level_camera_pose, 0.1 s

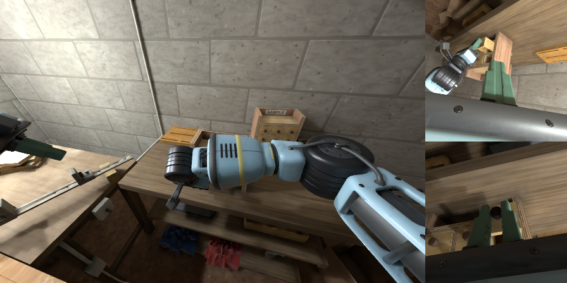R -55 425 333, 10 91 41, -97 0 22, 15. L -380 224 269, 65 71 27, -38 0 92, 0. Base. Head -1 35. Camera 1329, 0 57 82, 100 0 0
R486606333510591541403500522015 L405556317565571527462500592000 B500500500 E500500

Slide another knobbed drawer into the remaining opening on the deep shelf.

R486606335510591541403500523012
